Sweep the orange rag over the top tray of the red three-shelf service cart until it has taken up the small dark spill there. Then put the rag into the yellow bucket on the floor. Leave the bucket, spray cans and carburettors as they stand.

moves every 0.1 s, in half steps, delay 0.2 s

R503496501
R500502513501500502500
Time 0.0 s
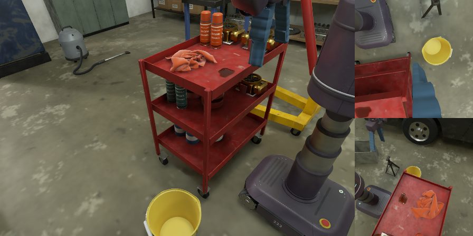C540 R546566381499600500428499431116e578438390

R495506534504498503500
R486510558505498506500
R478512578507498510500
R476516590510496511500
R474518596510496511500
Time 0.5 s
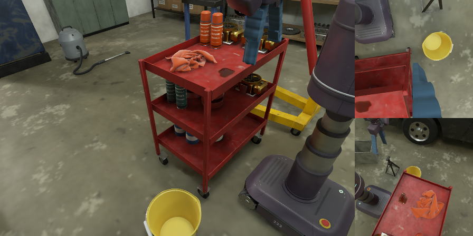C540 R542569395494600504429499429116e576439396

R475518602511496513500
R476518601512496512500
R476516599513496513500
R473516598513498513500
R474516600513498513500
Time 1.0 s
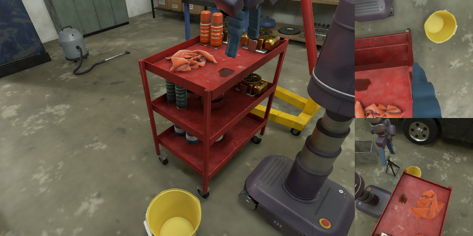C540 R535574420485598510433497426116e572444409

R474518600513496513500
R476518601512496512500
R472516601512496514500
R474514600512498514500
R475514597513498513500
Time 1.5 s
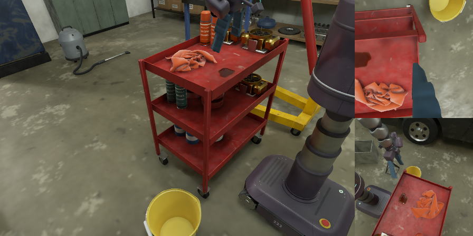C540 R526581450474595518436497423116e566451423

R475516597513496513500
R473518598513496513500
R474518600513498513500
R473518598512496514500
R478522596512496514500
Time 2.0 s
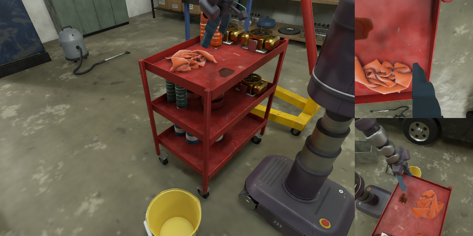C540 R518587477464590526439498421116e561460439

R476526597512498516496
R476530595513498513500
R474534591512496514494
R476536586512496514500
R479538580512496514500
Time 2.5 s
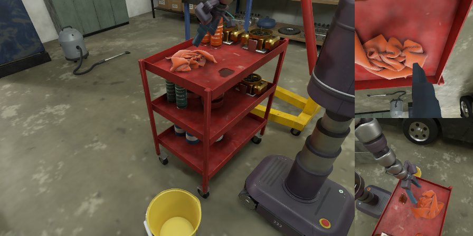C540 R512595500455584531442499419109e558475455

R482534563509498513500
R491522545507500510500e504546531
R496512524505500506500
R497502508503500505497
hold
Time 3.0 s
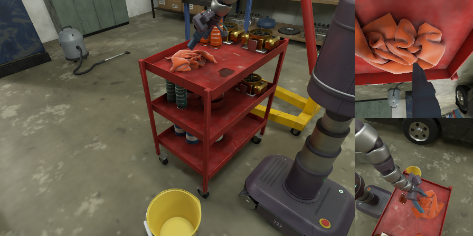C540 R508604516448578536444500417109e558489466

hold
hold
hold
R503496501
hold
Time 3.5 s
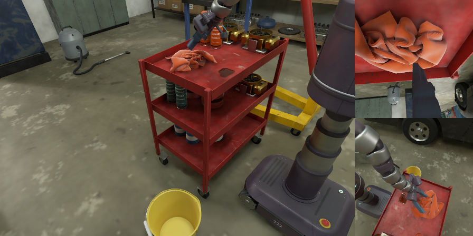C540 R507604516447577536443500418106e558489465

R499506503
R494524505
R488538508
R487544509501498502500
R488550508
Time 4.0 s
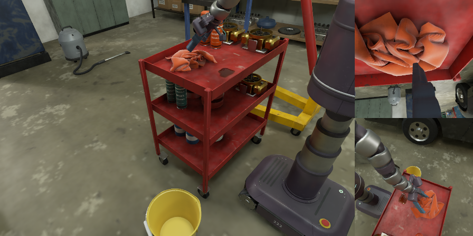C540 R506609518448577536443500418106e558494467

R488548508
R492544506
R489528505499498503460
R495518503501498502460
R503514501500500500460
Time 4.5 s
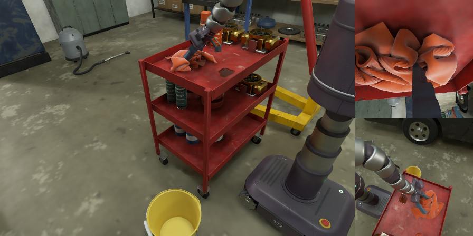C540 R501621520447576537444500417095e559506475

R504508498500500500460
R502502499500500500460
R502500499500500500460
R502498499498500501463
hold
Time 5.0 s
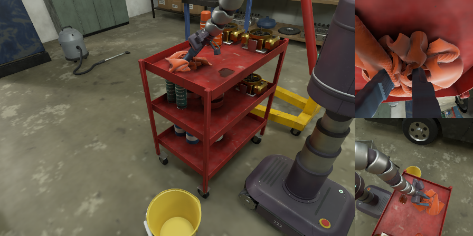C540 R502623520447576537444501417027e559508477

hold
hold
hold
R516498479499498498500
R531498460498496496500
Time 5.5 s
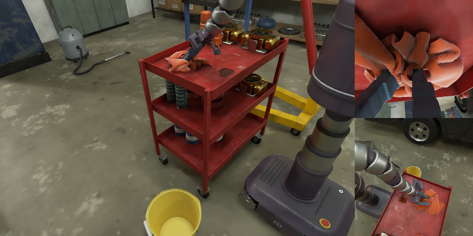C540 R502623521447577536444500417027e559508477

R546500448499494494500e496488451
R550502439497492490500e489486450
R552502434496494488500e489484441
R551500432497494490500e489490438
R552502434497492490500
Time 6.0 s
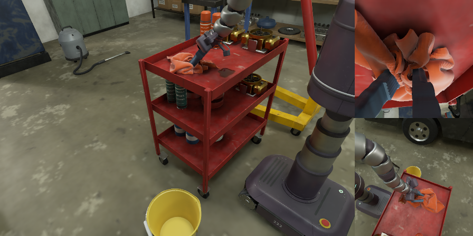C540 R514623504448580530450500413026e559505464

R553504436496492488500
R549502433495492489500
R554504433496490488500
R554502433497490490500
R557502438496492491500
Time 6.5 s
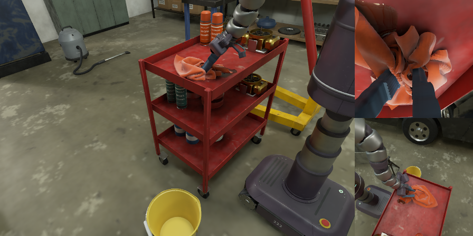C540 R528624487452585523457501410026e558503448

R562504458496496491500
R568504480496500491500
R563502505494508492500
R560502526494514492500
R557502539496516491500
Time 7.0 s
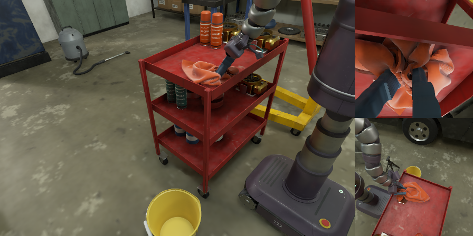C540 R543624481458588521455500410025e560503441

R554502545496518491500
R550500547496518493500e507486559
R550500547496520493500
R548500548498520492500
R543500550499520494500
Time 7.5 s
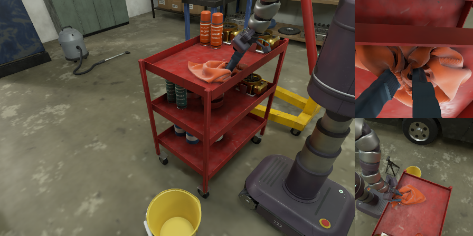C540 R557624493467592523442499419025e563500456

R528500556504514503500
R510500555509510509500
R479498535512506512500
R453498510513500513500
R445500483510494511500
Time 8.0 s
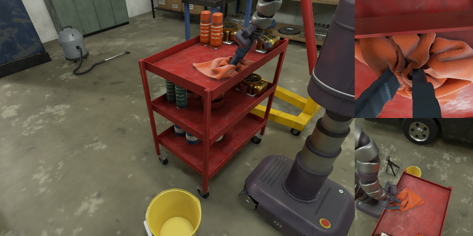C540 R559624504465589529435500424025e566502464

R449500465506488508500
R454498456503486505500
R454498452503484505500e487508460
R454500452503484505500
R453500450501482506500
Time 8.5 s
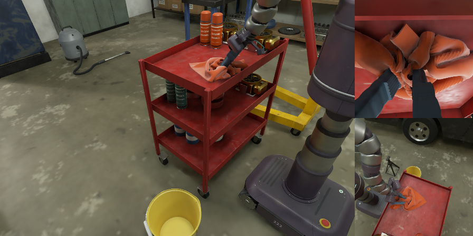C540 R544624495456585530445501417024e562505451

R455498449500482504500
R455494451502482504500
R452480452503482505500
R452462457501486506500
R454434467501488506500
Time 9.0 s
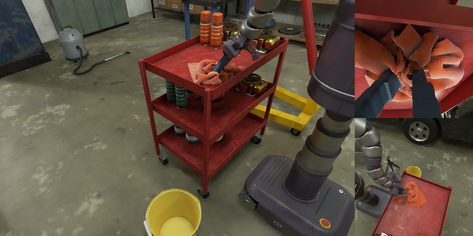C540 R532622482450583525457501410023e560506439

R457412477503490505500
R461402479503490505500
R461400479503492505500
R455400478503492505500
R452404475503490505500
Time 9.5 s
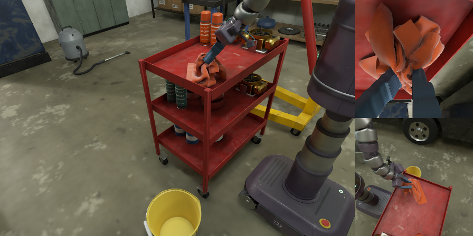C540 R520598475444580522464500407023e561485431

R447404475503490505500
R446408471502490504500e514414506
R442410469502490504500
R439416468502488504500
R437420469501488502500
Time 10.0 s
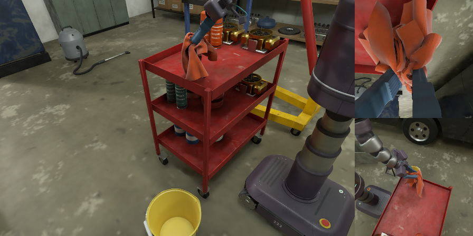C540 R505574467440578518472501404022e565462430

R443430470499488503500
R454444476499490503500
R471462483499494503500
R487478491501496502500
hold
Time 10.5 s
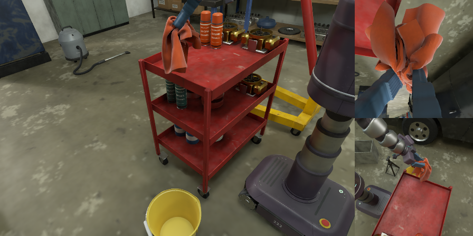C540 R492560461439578514478500402022e567448435

hold
hold
hold
hold
R504492498
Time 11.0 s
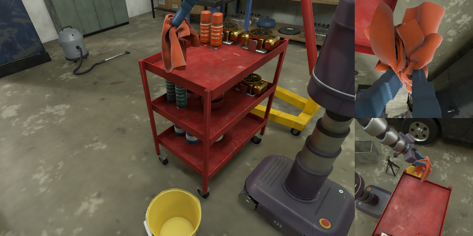C540 R492560460438578514479501402022e567448434

R505492497
hold
hold
hold
hold
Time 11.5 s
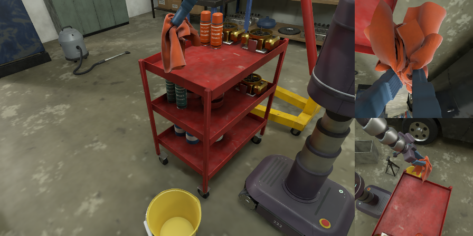C540 R492559460438577514479501402022e567447434

hold
R494496479500494500500
R483496453499490503500
R475494427499488503500
R469496410501484502500
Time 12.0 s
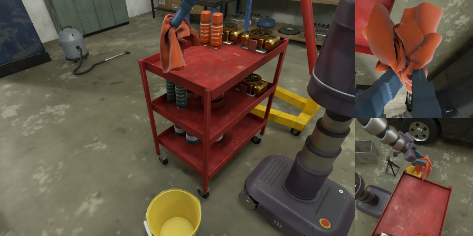C540 R490559455438577512481500402022e567448432

R464498402500482500500
R465502399498482501500
R470508399498482501500
R469514397499480503500
R471522401499480503500
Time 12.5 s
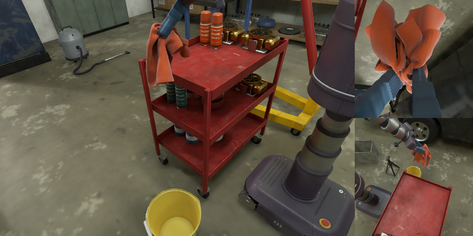C540 R479561426436577503496500400021e562451418

R477534404499482503500
R482548411499488503500
R487558415497492504500
R494570425496494502500
R503584434498494501500
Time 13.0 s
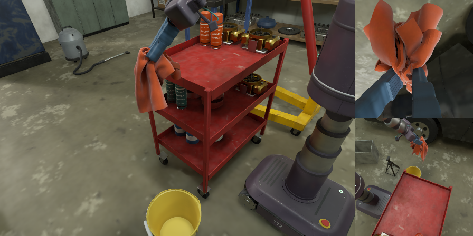C540 R472574401436576497506500400021e557463401

R506590445499492503500
R512592456498492501500e503594483
R512578470e501578502
R509558482e497560513
R508552485496494502500e489552519
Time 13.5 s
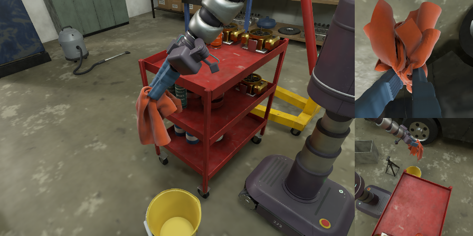C540 R473597389436576495509501400021e559487391

R504558480
R505578478497494499500
R508594485501496497500
R507602487500498496500
R506604490502500495500
